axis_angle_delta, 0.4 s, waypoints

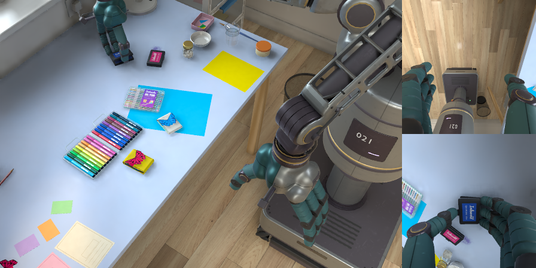R 252 -1019 778, 10 20 -97, -45 -86 -23, 63, tips 0 -48 231, 37 44 234, 0 44 234, -37 44 235. L 640 -130 985, 0 0 -100, 0 -100 0, 202, tips 0 120 232, 37 -117 234, 0 -117 234, -37 -117 234. Camera 1216 7 2005, -51 -33 -79, -56 83 1

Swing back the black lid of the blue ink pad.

right position: 0.3 0.4 -0.2; rotation: -0.84 0.53 0.01 3.3; gripper: 7.0; thumb: 0.0 -0.3 0.0; index: 0.0 0.3 0.0; middle: 0.0 0.3 0.0; ring: 0.0 0.3 0.0
left position: 0.0 0.0 0.0; rotation: -0.56 -0.79 0.25 0.1
